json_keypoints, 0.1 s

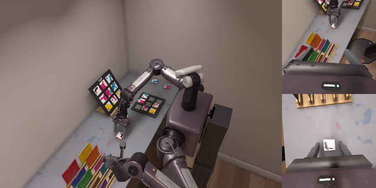R 463 76 55, 0 42 -91, 100 0 0, 64. L 284 353 286, 49 -47 -73, -86 -40 -32, 110. Base. Camera -65 734 1180, 34 -65 -68, -89 -45 -3
{"right": {"points": [463.3, 25.1, 163.8, 421.2, 75.8, 55.0, 505.2, 75.4, 54.8]}, "left": {"points": [225.1, 409.0, 373.8, 228.8, 326.5, 265.1, 340.1, 379.0, 306.7]}, "base": [0.0, 0.0, 0.000]}

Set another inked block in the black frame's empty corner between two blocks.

{"right": {"points": [462.6, 24.1, 161.8, 420.9, 74.9, 53.0, 504.9, 74.4, 53.0]}, "left": {"points": [224.8, 408.5, 373.9, 228.6, 326.0, 265.2, 339.9, 378.5, 307.1]}, "base": [-0.1, -0.2, 0.000]}
